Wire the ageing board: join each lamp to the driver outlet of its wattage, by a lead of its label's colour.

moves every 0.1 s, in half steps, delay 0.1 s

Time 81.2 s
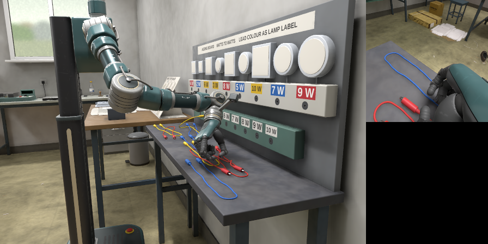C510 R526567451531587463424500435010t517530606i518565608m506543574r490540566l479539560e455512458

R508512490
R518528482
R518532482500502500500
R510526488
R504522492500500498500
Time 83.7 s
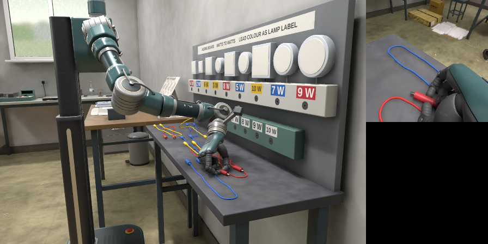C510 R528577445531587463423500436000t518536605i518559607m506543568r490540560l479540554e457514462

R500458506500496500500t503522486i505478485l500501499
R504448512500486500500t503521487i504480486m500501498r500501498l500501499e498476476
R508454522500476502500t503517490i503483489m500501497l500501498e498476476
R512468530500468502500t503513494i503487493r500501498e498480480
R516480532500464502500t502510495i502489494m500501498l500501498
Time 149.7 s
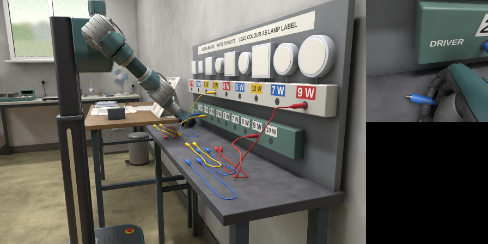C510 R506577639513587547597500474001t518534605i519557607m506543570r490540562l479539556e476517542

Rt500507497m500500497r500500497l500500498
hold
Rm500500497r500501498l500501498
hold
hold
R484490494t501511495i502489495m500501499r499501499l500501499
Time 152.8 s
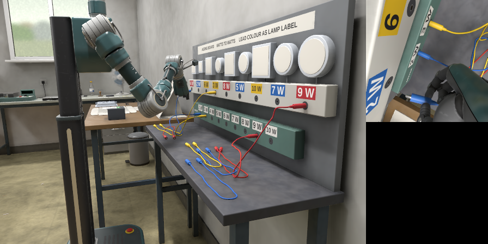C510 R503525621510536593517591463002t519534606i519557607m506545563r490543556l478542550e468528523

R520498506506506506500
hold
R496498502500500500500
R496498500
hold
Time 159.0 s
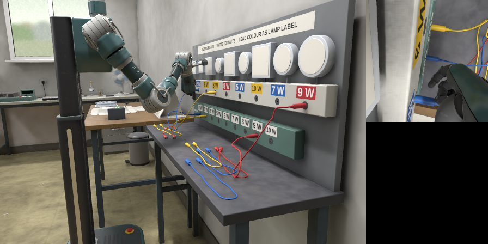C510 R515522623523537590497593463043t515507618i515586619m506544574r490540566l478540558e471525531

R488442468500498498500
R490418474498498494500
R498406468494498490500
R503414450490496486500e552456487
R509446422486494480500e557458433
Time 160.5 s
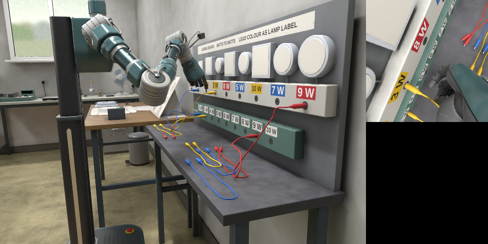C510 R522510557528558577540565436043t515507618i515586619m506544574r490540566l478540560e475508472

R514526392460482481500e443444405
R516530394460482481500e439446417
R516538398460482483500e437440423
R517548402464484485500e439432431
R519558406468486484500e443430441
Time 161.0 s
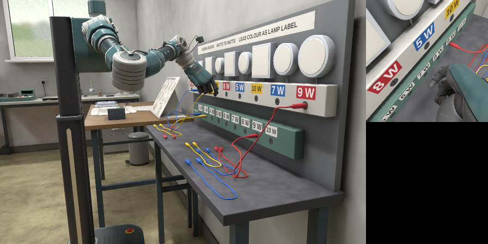C510 R527519527528577557561532427043t515507618i515586619m506544574r490540566l478540560e459494447

R519570414474488486500
R519580422478490490500
R519588428482494492500
R519592434486496494500
R517594444488496494500
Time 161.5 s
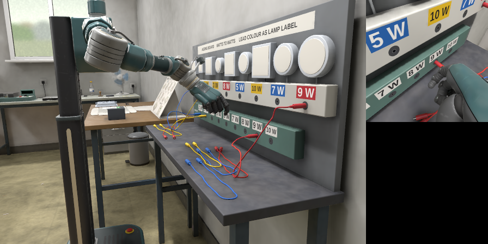C510 R532537505531585543571510430043t515507618i515586619m506544574r490540566l478540560e448481437

R515592458488496494500
R510578478492498496500
R506558494496500498500e500536514
R502532502
hold
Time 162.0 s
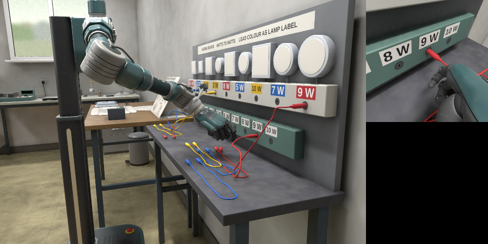C510 R536561493532588536574501432043t515507618i515586619m506544574r490540566l478540560e446490440

hold
hold
hold
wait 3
R504514514
R512530522
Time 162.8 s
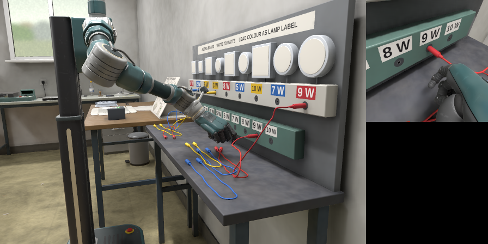C510 R537563494533588535573500432043t515507618i515586619m506544574r490540566l478540560e446491440

R512538520500502500500
R508534512
R504530506
R504526500
R510520498
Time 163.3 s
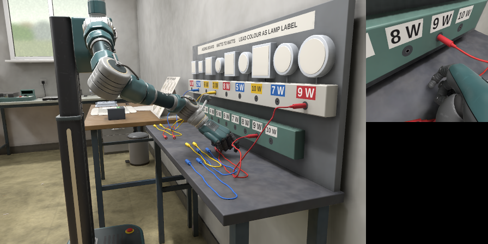C510 R540571497533587535573500431042t515508618i515586619m506544574r490540566l478540560e447501446

R516518496
R526516494
R534510491t497502500
R524496494
R508482496496500498500i500497496
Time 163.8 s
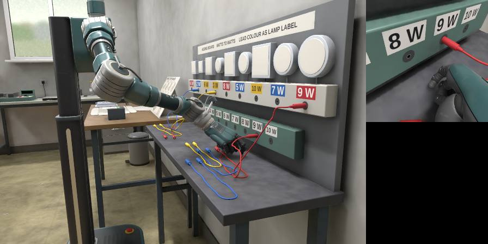C510 R546573496533587537573501432044t517506618i515586619m506544574r490540566l478540560e449503448

R500478498496488498500t498502500i501492489
R496482502498476498500i501489490
R494486502500470498500i501490494e504460478
R492490502500472498500i501491498e504460480
R494492500500474500500e504466484
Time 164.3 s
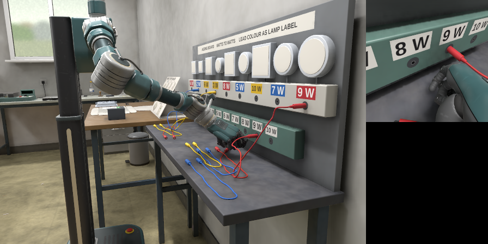C510 R546569496527587540583500445036t515508618i516573608m506544574r490540566l478540560e450497445

R494494502500474500500i501494500
R496492502500476500500t500502498i500499499
R494494502500478500500t501511496i501494497m500500499r500500499l501500499
R496494502500480498500t500502495i500498500m499500500r499500500l501499500
R496496502500480500500t501505490i500498501m499500500r499500500
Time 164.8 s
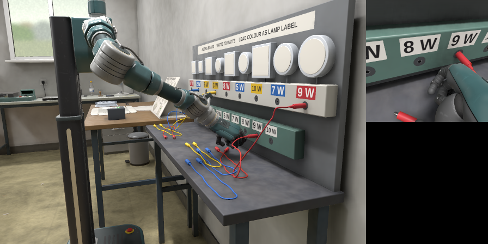C510 R544568496517587545594500465025t515514615i518565606m506544574r490540566l479540559e451489442

R496494502500484500500t502507492m500500501r500500501
R496494502500486500500t501510494
R494498502500490500500t501510498
R498496500500494498500t500506499i501495498m500500499r500500499
R496498500500496500500t501511496i503486493m500500497r500500497l500501498
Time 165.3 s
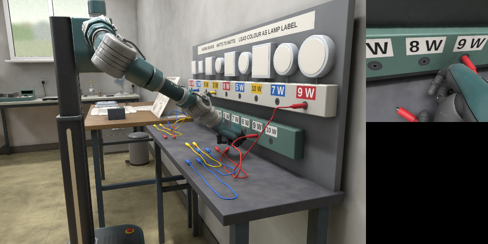C510 R544567496511587547597500477015t517525606i517565608m506543574r490540567l479539560e453485441

Rt501501500i500501500m500501500r500500499l500501500
R498498502t500500501i499503501m500500501
Rt500499502i498508504r500500501l500500501
R496500504r500500501
R492508512500508500500
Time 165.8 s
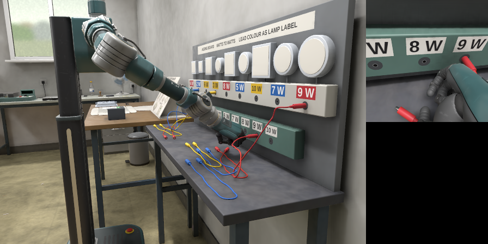C510 R544567496510587547598500478010t517529606i518563607m506544574r490540566l478540559e453484440

R486514518500516500500
R482520522500522500500
R484520524498524500500t500499500
R488522520498520500500
R492520514500512498500
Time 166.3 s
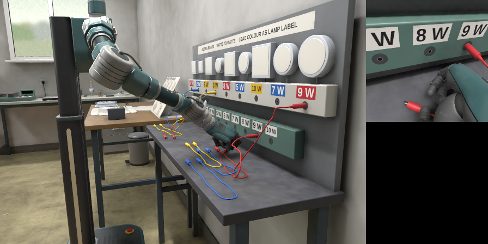C510 R541572501518588545593500463010t517529606i518564608m506543574r490540566l478539559e450493443

R496522508
R502518504
R506512500
R508512498
R510514496
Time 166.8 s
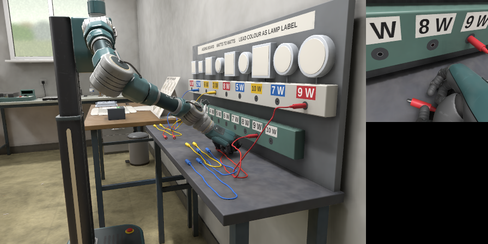C510 R542575502520587545591500459010t519529606i518564608m506543574r490540566l478539559e449498445

R510516496t497500501
R506520494t496500501
R504522494498500500500t495503501i500497500
Rt495506500i500495500
R494520496i501495500
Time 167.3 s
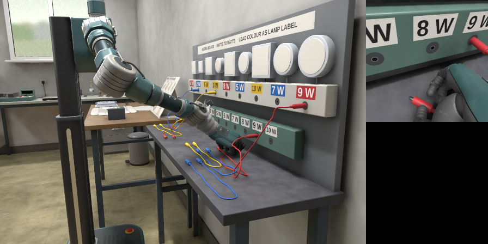C510 R545576502519587545591501459010t523528607i518563608m506543574r490540566l478539559e451499447

R492520498i501495500
R492518498i501495500
R490518498i500495500
Rt494497500i500499499
Rt494501499i500497498m500500499r500500499l501500499
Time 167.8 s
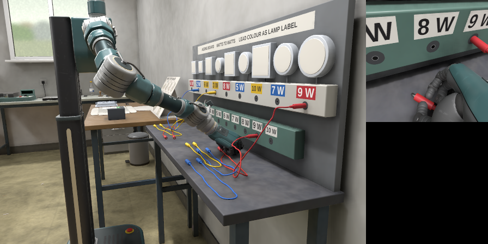C510 R545576502519587545591501459002t524534606i519557609m506543574r490540566l478539559e451499447

Rt494504497i501494496m500500497r500500497l501500497
Rt494506497i501493496
Rt497506497m500500497r500500497
Rt498507497i501493497m500500497r500500497l500500498
R494508500m500500497l500500498
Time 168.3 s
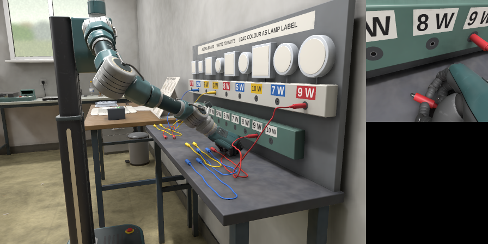C510 R544577501520587544591500459001t521534605i519556607m506543570r490540563l479540557e451500447

Rm500500497r500500497l500501498
R494504500t499509496i502491496m500500497r500500497l501501498
R494486502t500514493i503486493m500500497r500501497l500501498
R492464508502502502500t500515492i503485491m500500497l500501498
R486450528508506508500t501514493i503486492l500501498e508472488
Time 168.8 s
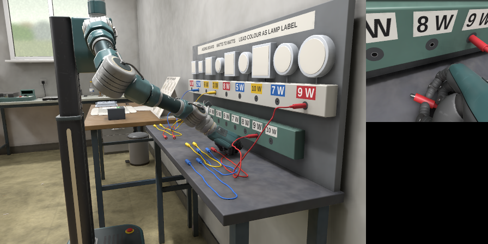C510 R544576501520587544591500459001t520534606i519556608m506544566r490540558l479541553e450499446

R481452546512512514500t500510495i502490495m500501498r500501498e512480494
R475466564518516518500t500507496i501493496l500501498e514500506
R471480572520520522500r499501499e512516516
R469486576522520524500m500501499r499502499e512526522
R469488576522520522500e512530526
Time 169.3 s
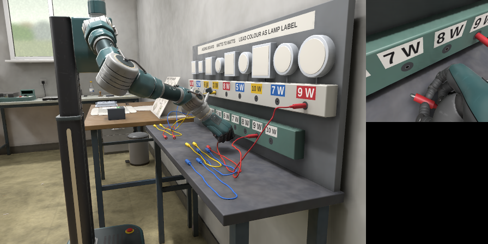C510 R538566516514583554583520448001t520534606i518556608m506545563r490541556l478542551e453498446

R469488576522520522500e512532528
R469488576522522524500e512532530
R469488574522522524500
R469488574522520522500t501508496
R469488576522520522500
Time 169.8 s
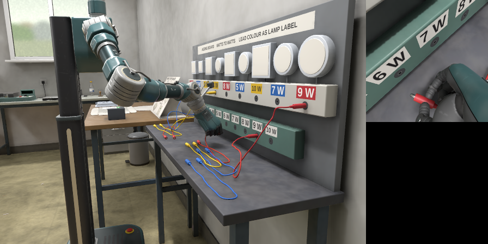C510 R530563537510573568564548440002t520534606i518556608m506545562r490543556l478542550e456507454

R467488576522520524500
R467488576522520524500
R467490576522520522500e507534542
R469490576522520522500e507532544
R469490576522520524500
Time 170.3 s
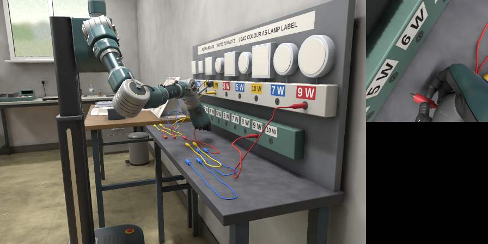C510 R523560555510561579543569442002t521534606i518556608m506545562r490543556l478542550e458517466

R473488574520520522500
R479490568520518520500
R499492554516516516500
R519496536512510512500
R518498518506504506500
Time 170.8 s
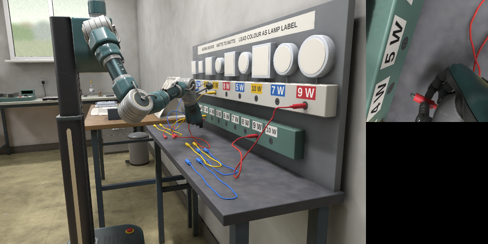C510 R519556575515547587517585451002t521534606i518556608m506545562r490543556l478542550e458525479

hold
hold
hold
hold
hold
R498500502500502500500
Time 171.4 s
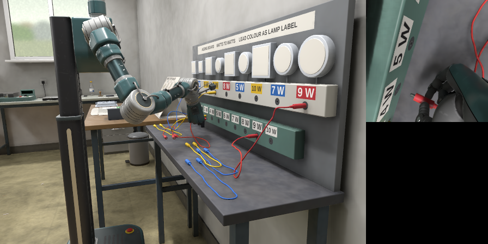C510 R520556576515546588515587452002t521534606i518556608m506545562r490543556l478542550e460526482

R498502502
hold
hold
hold
R506500504502500494500
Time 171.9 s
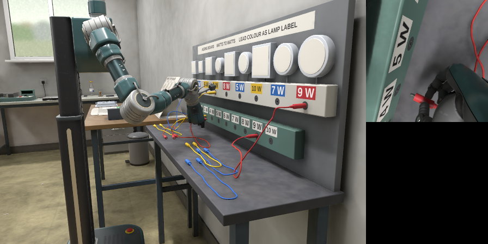C510 R520557576515546588515587452002t521534606i518556608m506545562r490543556l478542550e460526482

R514498506502500488500
R518498506502502490500
R516500506
R514500506502500498500
R510498504
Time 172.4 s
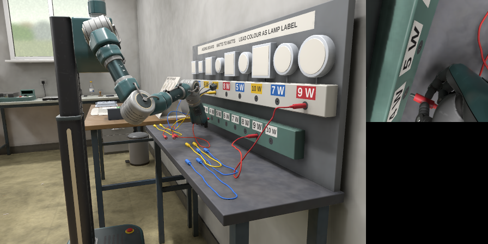C510 R525557577519543588520586454002t521534606i518556608m506545562r490543556l478542550e460527483

R508498502
R506498502
R508496502
R508496502i501492496
Rt502510495i502490495
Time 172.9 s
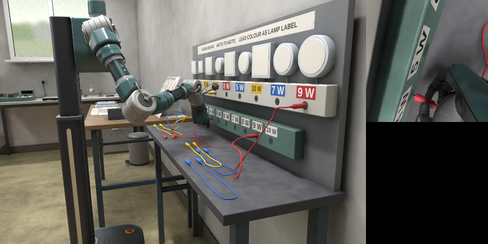C510 R527557578518543589520587454002t520534606i518556608m506545562r490543556l478542550e461526484

R504498502t502512494i502489494
Rt503513493i503488493
Rt503515492i503486492
R504498502t503519489i504483489l500499501
R506498502t504524485i505479485
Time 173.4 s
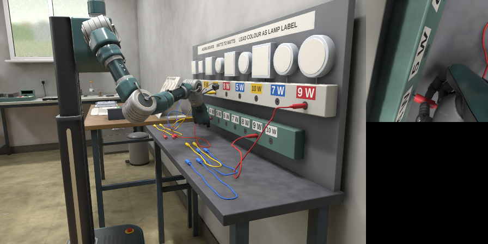C510 R527556577518543589520587454001t520534606i518556608m506545562r490543556l478542550e461526484

R508498504t504524484i505478483
R510498504t504525484i506477483e510494500
R510498504
R514496504
R516496504
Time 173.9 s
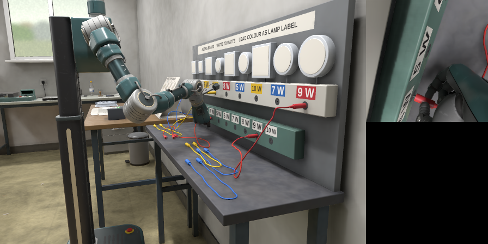C510 R527556578518543589520587454001t520535606i518556609m506545562r490543556l478541551e462526484

R520496506
R522496506
R522496506t501524483i506476481
R520498506
hold
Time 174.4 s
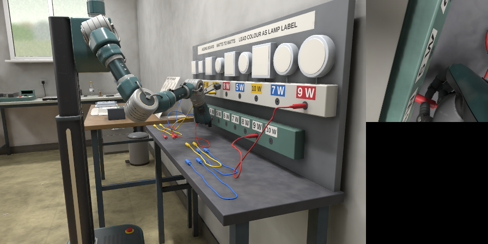C510 R529556578518543589520587454001t519535606i518556609m506545562r490543556l478541551e463525485

hold
R516498506
hold
R514498506
R506498504
R498498500t503519489i505481487
Rt501507497i502493496
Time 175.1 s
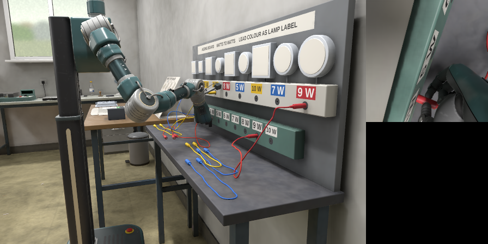C510 R529556578518543588520587454001t517535606i518556609m506545562r490543556l478541551e463525485

Rt500499500i500500499
Rt500498500i500501500
Rt500498500i499502500
Rt500497500i500502500
Rt500494500i499507500m500499502r500499501l500499501
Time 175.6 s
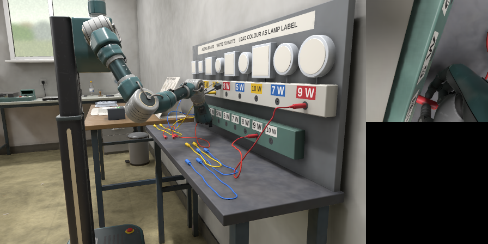C510 R530556578518543589520587454003t517533606i518558609m506545562r490543556l478541551e463526485

Rt500494501i499508499m500499505r500499502l500500503
Rt500498500i499505499m500499506r500498506l501499503
Ri500501499m500500506r500499504l501499506
Rm500500506
Rm500499505r500498503l500500503
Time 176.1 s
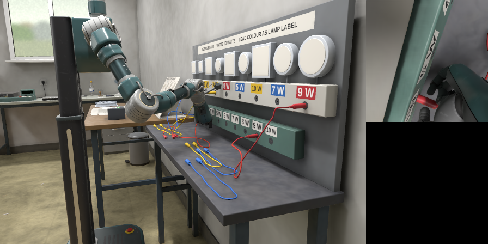C510 R530556578518543589520587454012t517528606i517566608m506544569r490541561l478540555e463526485

R496498498r500498503l500500502
R490490480m500500502r500499503
R487484460498500498500
R493490438492496494500r500501501l501499501
R501504422486490490500r500501501
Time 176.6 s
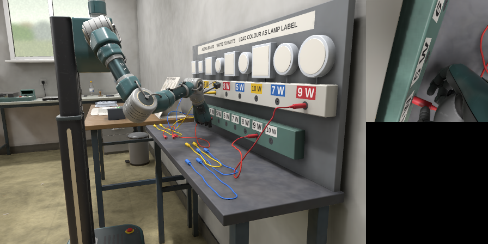C510 R528554574519543588520586454011t517529606i517565608m507543574r490539564l478540559e461525481

R505512410476484482500r500501501e491460430
R495514410468480478500
R455494449466476477500r500500501
R414474497466476477500
R394462528466478477500
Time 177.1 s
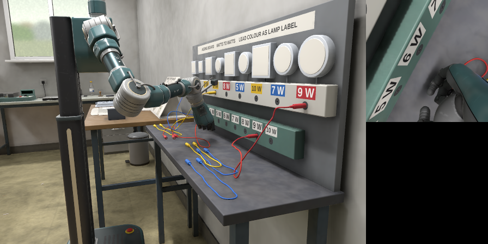C510 R525556553514560579541569441011t517529606i517565608m507544574r490540566l479539560e458516464

R400466530468478476500
R438498503468478476500e496498494
R470534480470480478500e492490484
R464556503474482482500
R441562543476484484500
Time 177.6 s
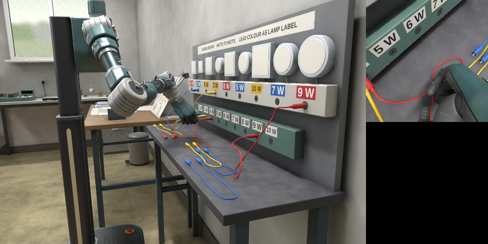C510 R506554553514578561566539435011t517529606i517565608m507544574r490540566l479539560e455516463

R445562557480486486500
R471558544484490486500
R498552526486492490500e502518530
R512544516488492492500
R512526506
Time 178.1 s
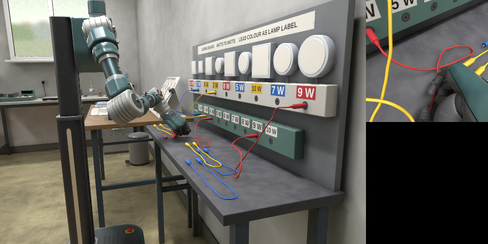C510 R497570563518585549577519439011t517529606i517565608m507544574r490540566l479539560e452526474

hold
hold
R498498502
hold
hold
R498500502
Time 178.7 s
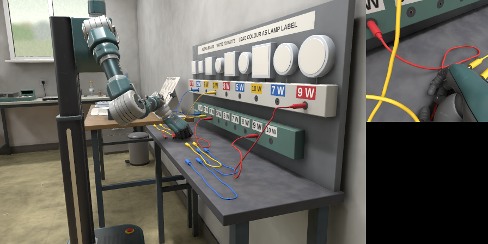C510 R499574563519586547578516440011t517529606i517565608m507544574r490540566l479539560e453526475

R498504502
R498508500
R498510500
R498510500
R498508502
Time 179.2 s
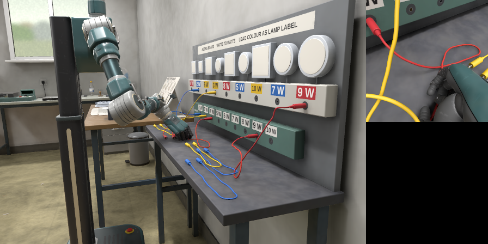C510 R499576563519586547578516440011t517529606i517565608m507544574r490540566l479539560e452526475

R498498502
hold
hold
hold
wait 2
R494500488
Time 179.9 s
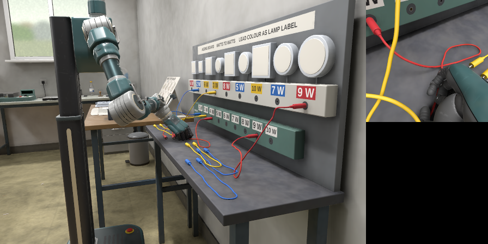C510 R499576563519586547578516440011t517529606i518565608m507544574r490540566l479539560e452526476

R492502474
R487500460
R485500450
R487500444
R485500442e489460444
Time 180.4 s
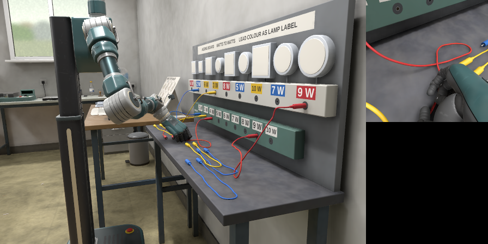C510 R497576555519586547578516440010t517529606i518564608m507544574r490540566l479539560e449523468

R485500442
R485500442
R485500442
R483500440
R485500440
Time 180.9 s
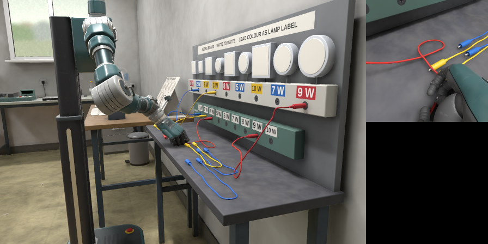C510 R494576541519586547578516440010t517529606i518564608m507544574r490540566l479539560e445512454

R485498442
R487494448e495444460
R487486458
R494470480m499500500
R498454502
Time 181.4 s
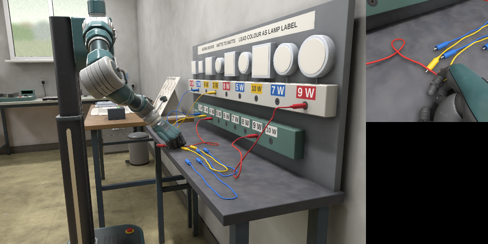C510 R490574524519586547578516440010t517529606i518565608m507544574r490540566l479539560e443499443

R502448514
R502452514
R500470508
hold
Rm501500500
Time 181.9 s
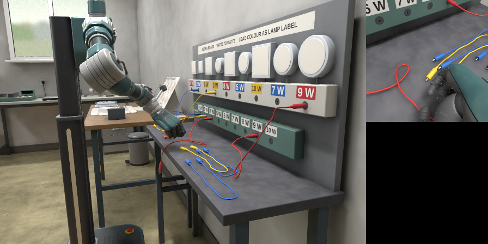C510 R491564526519586547578516440010t517529606i518565608m506544574r490540566l479539560e444495442

hold
hold
hold
hold
hold
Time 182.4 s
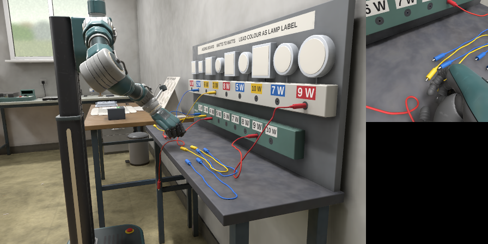C510 R491563526519586547578516440011t517529606i518565608m507544574r490540566l479539560e444495442

hold
hold
hold
hold
hold
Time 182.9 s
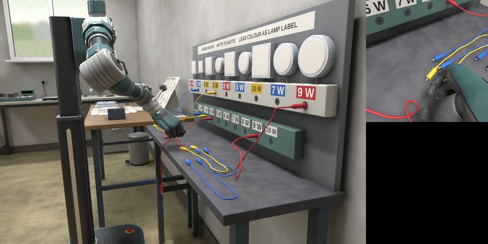C510 R491563526519586547578516440011t517529606i518565608m507544574r490540566l479539560e444495442

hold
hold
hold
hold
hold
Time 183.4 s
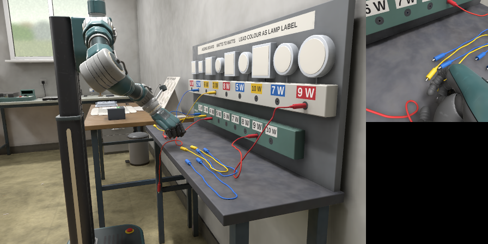C510 R491563526519586547578516440011t517529606i518565608m507544574r490540566l479539560e444495442

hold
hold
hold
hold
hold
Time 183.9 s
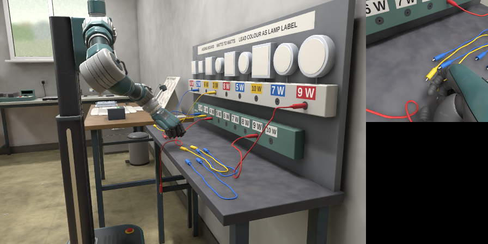C510 R491563526519586547578516440011t517529606i518565608m507544574r490540566l479539560e444495442

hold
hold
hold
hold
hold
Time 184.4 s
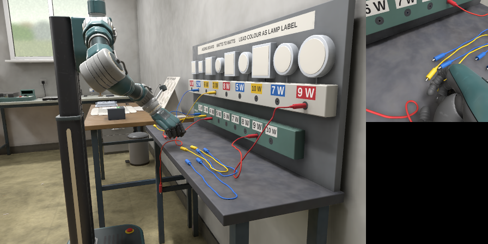C510 R491563526519586547578516440011t517529606i518565608m507544574r490540566l479539560e444495442

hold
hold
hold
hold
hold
